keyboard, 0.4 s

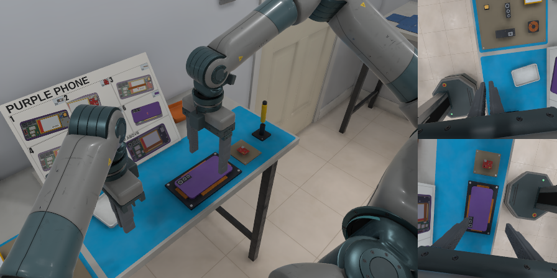R 0 570 580, 0 100 0, 70 0 -71, 96. L -172 570 382, 0 100 0, -70 0 71, 9. Base. Camera 1545, 0 66 75, 100 0 0

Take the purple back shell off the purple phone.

R> a7 f57 w25
